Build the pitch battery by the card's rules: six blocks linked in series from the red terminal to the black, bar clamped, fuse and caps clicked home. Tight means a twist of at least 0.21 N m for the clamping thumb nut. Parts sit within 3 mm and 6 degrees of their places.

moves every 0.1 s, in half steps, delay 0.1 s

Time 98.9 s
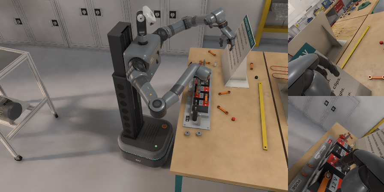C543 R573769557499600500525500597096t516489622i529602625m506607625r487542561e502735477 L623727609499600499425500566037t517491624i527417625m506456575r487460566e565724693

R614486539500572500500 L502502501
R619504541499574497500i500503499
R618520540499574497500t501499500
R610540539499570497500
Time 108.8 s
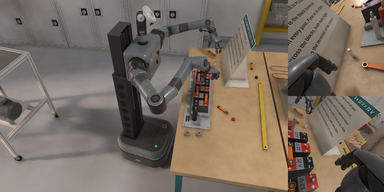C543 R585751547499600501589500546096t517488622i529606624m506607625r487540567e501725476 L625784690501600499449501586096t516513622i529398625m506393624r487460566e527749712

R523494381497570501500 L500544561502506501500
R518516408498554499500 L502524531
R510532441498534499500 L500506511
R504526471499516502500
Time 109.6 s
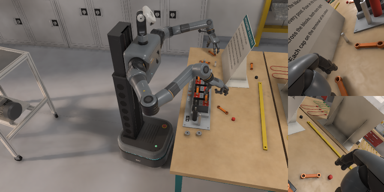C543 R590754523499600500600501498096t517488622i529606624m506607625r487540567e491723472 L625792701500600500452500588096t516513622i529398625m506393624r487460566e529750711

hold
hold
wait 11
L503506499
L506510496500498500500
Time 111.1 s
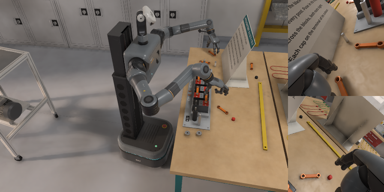C543 R590754523499600500600501498096t517488622i529606624m506607625r487540567e492723472 L625792701500600500452500588096t516513622i529397625m506393624r487460566e529750711

L506516496500496500500
L503520497500496500500
L503520499
L501520498e500500500
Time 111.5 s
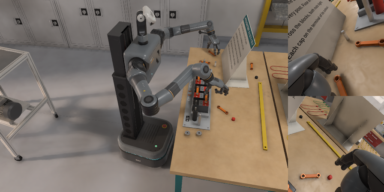C543 R590754523499600500600501498096t517488622i529606624m506607625r487540567e492723472 L626795701500600500451500587096t516513622i529397625m506393624r487460566e530752710

L500518500
L500514500
hold
L500502500
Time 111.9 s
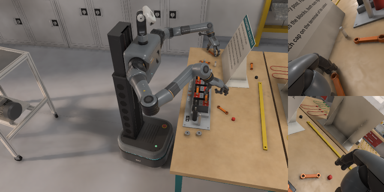C543 R590754523499600500600501498096t517488622i529606624m506607625r487540567e492723472 L626799700500600500450500587096t516513622i529397625m506393624r487460566e530752710

hold
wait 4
L500502500t500495502i500499500m500501500
L500502500500498500500t500487502i500505500m500507500
L500502500t500485502i499510500m500512500
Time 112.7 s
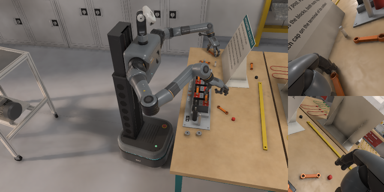C543 R590754523499600500600501498096t517488622i529606624m506607625r487540567e492723472 L627799700500600500450500587096t516511623i529397625m506393624r487460566e530752709

Li499512500m500513501
Lt501505500i499506500m500513500
R500500500 Lt501502501i500500501m500501500
Lt500493503i500501501m500501501r500500498
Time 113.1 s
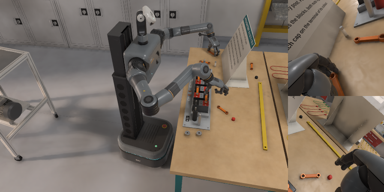C543 R590754523499600500600501498096t517488622i529606624m506607625r487540567e492723472 L627799700500600500450501586083t516505623i528407625m506403624r487460566e530752709

Lt500483503i500503501m500502501r500500497
Li500506500m500503500r500500497
L499500497t500487502i500508500m500506500r500500497
L499484493500502500500m500507500r500500497
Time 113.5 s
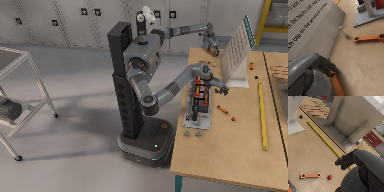C543 R590754523499600500600501498096t517488622i529606624m506607625r487540567e492723472 L626799701501600500450501586080t516502625i528406625m506403625r487460563e529752710

L496464485500504500500i499508501r500500497
L489448456500508500500r500500497
L479444423500512500500
L472444400500516500500r500499497
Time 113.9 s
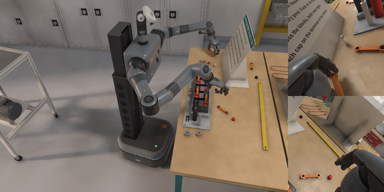C543 R590754523499600500600501498096t517488622i529606624m506607625r487540567e492723472 L625793696500600500452501588080t516502625i528407625m506404625r487460560e528751711

L468450388499518502500
L468454383499518502500e501492503
L468456383500518500500r500499499e510488502
L466458383498518499500e516490498
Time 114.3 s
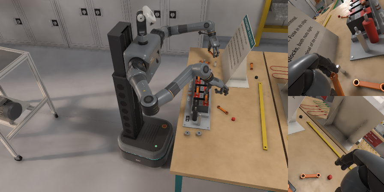C543 R590754523499600500600501498096t517488622i529606624m506607625r487540567e492723472 L619782673500600500464500593080t516502625i528407625m506404625r487459557e527750712

L467460381497520501500
L468462379497520501500
L468464379497520501500
L467466381498520499500
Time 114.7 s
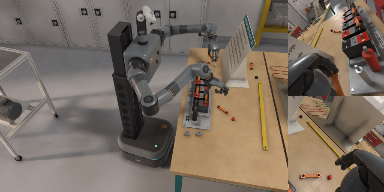C543 R590754523499600500600501498096t517488622i529606624m506607625r487540567e492723472 L610773644500600500479500598080t516502625i528407625m506404625r486458557e532747711

L465468380498520499500
L466470378498518499500
L467472376498518499500
L467474376497520501500
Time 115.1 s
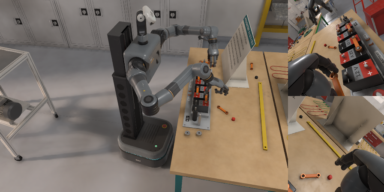C543 R590754523499600500600501498096t517488622i529606624m506607625r487540567e492723472 L603766619500600501493499600080t516502625i528407625m506404625r486458557e544745706

L467478376497520501500
L468482375498520499500
L466488374498520499500
L465500376498520499500
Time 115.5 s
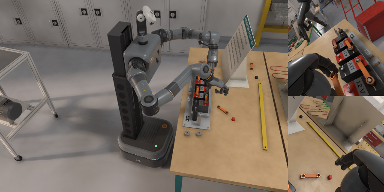C543 R590754523499600500600501498096t517488622i529606624m506607625r487540567e492723472 L596763596500600501506499600080t516502625i528407625m506404625r486458557e560745693

L467514381496518500500
L476532411496514500500
L485544443498510499500
L493532475
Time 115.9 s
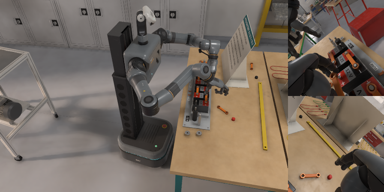C543 R590754523499600500600501498096t517488622i529606624m506607625r487540567e492723472 L589767571499600500520500598080t516502625i528407625m506404625r486458557e571749675

L499510493
hold
hold
L500506500498502499500
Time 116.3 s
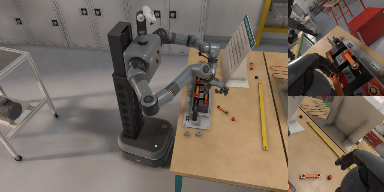C543 R590754523499600500600501498096t517488622i529606624m506607625r487540567e492723472 L589770569500600500521500598080t516502625i528407625m506404625r486458557e571751672

L499514502t502489502i499509501r500499500
L499520502500502500500
L500520500
L500516500
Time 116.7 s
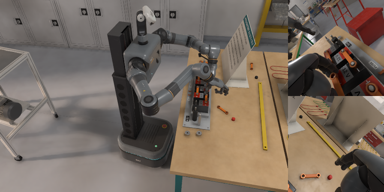C543 R590754523499600500600501498096t517488622i529606624m506607625r487540567e492723472 L589772569500600499522501597080t517503625i528408625m506405625r486457556e570752673

L500514500
Lt500487502i500507500m500505500
L500504500
hold
hold
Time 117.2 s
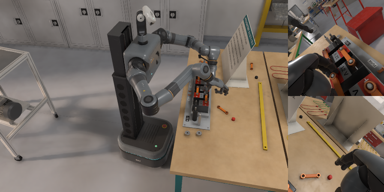C543 R590754523499600500600501498096t517488622i529606624m506607625r487540567e492723472 L589775569500600500523500597080t517503625i528408625m506405625r486457557e570753673

L500502500t500490501i500505500m500503500
Lt500497501i500502500m500501500
L500500500t500501500i500499500m500499500
L500498500t500501500i500499500
Lt500501500i500498500m500498500
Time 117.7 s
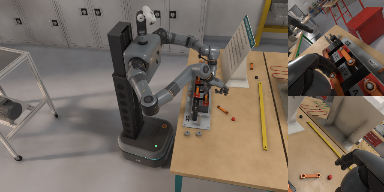C543 R590754523499600500600501498096t517488622i529606624m506607625r487540567e492723472 L589775569500600500523501597083t516505624i528407625m506404624r486457557e570753673

L500494500t500502499i500498500m500497500
L502476501t500504499i501493500m500492500r500501502
L506454507500494500500t500505499i501489499m500490500r500501505
L525438528500478500500t500505499m500493500r500501505
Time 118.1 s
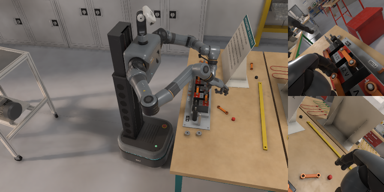C543 R590754523499600500600501498096t517488622i529606624m506607625r487540567e492723472 L589773569500600500523500597089t516507624i528403625m506400625r486457557e570752673

R502502501500502500500 L547432553500460500500r500501505
R512514507500514500500 L564432574500444500500r500501505
R525530513500532500500 L572438584500436500500t501501500r500501504
R538552517500550500500e559526524 L579446589500432500500
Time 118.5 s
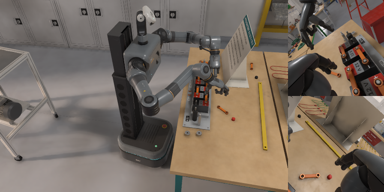C543 R591755523499600500600501494096t517488622i529606624m506607625r487540567e493724473 L597759579500600499496501600096t516512622i529394623m506393625r487459564e569746681

R550570520500564500500 L582456592502428501500
R558584523500570500500 L582470592502426501500
R557594525498572499500 L579486589500430500500r500500501
R551598522498566499500 L560512568500448500500
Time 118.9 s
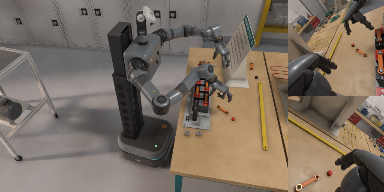C543 R599767527499600501591502458096t517488622i529606624m506607625r487540567e509732481 L612750596500600499452501587096t517513622i529394623m506393625r487459566e563739692

R542598518498556499500 L536530542503468499500
R526584509498538499500e537534549 L516526518503484499500
R513564506499520497500 L505510504
R504534502 L498500499
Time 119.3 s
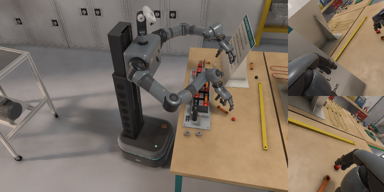C543 R610789532498600500562501421096t517488622i529606624m506607625r487540567e522742494 L624753609500600499425500566096t517513622i529394623m506393625r487459567e559738696

hold
R500500500500500500500
hold
hold
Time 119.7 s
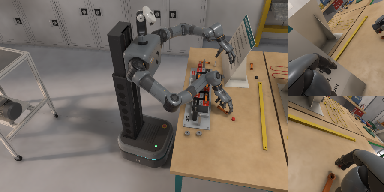C543 R610793532500600500559501419096t517488622i529606624m506607625r487540567e523744496 L624753609500600499424501566096t517513622i529394623m506393625r487459567e559738696

R500506500
R499512502
R499516502
R499518502
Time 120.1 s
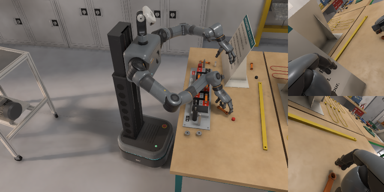C543 R610794532499600500559501419096t517488622i529606624m506607625r487540567e523744496 L624753609500600499425500566096t517513622i529394623m506393625r487459567e559738696

R499520502
R500520500
R498518499
R498514499
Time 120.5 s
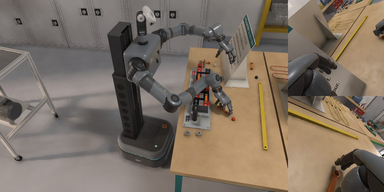C543 R610799532499600500559501419096t517488622i529606624m506607625r487540567e523746497 L624753609500600499425500566096t517513622i529394623m506393625r487459567e559738696

hold
hold
hold
R500500500t500505502i499495501m500494500
R500502500t500511502i499489501m500489500
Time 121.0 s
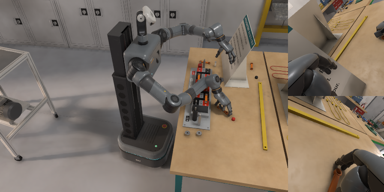C543 R610800532499600500559501419096t517488622i529606624m506607625r487540567e522747497 L624753609500600499425500566096t517513622i529394623m506393625r487459567e559738696

Rt500511501i499488501m500488500
Rt500511500i499489500m500488500
Rt500501500i500501500m500499500
Rt500508502i500499501m500498501r500500498
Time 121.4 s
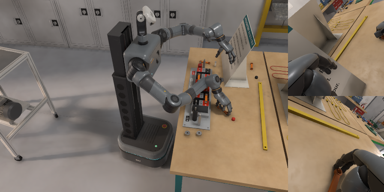C543 R610800532500600500559500419081t517497623i528594625m506596624r487540567e522747497 L624753609500600499425500566096t517513622i529394623m506393625r487459567e559738696

Rt500515502i500496501m500496500r500500497
Rt501516502i500494501m500494500r500500497
Rt501515501i500492500m500492500r500500497
R501498498r500500497
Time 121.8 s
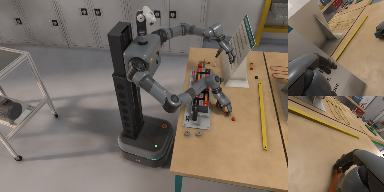C543 R610800532500600500559500419080t517499624i528595625m506597624r487541564e522747497 L624753609500600499425501566096t517513622i529394623m506393625r487459567e559738696

R500478500r500500497
R498452499502498501500r500500497
R488420497500484500500e490462472
R476400494500468500500r500501497e475448452
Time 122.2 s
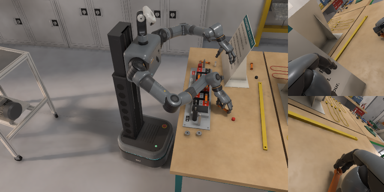C543 R610796532499600501560501420079t517499624i528594625m506597624r487541560e522745496 L624753609500600499425500566096t517513622i529394623m506393625r487459567e559738696

R460396491500448500500
R448408488500430500500
R443428486500422500500r500501499
R442442488502422501500
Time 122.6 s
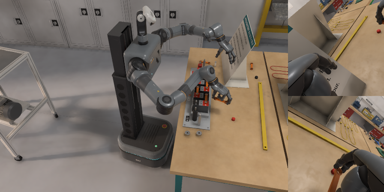C543 R603776530500600500584500446079t517499624i528594625m506597624r487542557e512735483 L624753609500600499425500566096t517513622i529394623m506393625r487459567e559738696

R442456488501422503500
R442464488499420502500e410450461
R442472488500420500500
R442476488502420501500
